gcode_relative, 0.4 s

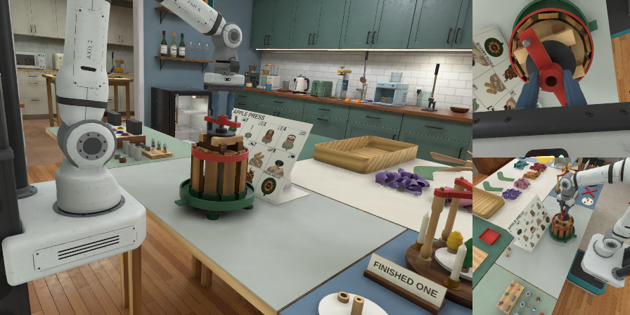R 440 -27 290, 0 0 -100, -97 26 0, 33. Base. Camera -151 -797 428, 63 73 -26, 77 -63 7

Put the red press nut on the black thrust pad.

G91 G1 X-0.1 Y0.0 Z-1.3 A0.0 B0.0 C-4.1 S44.1
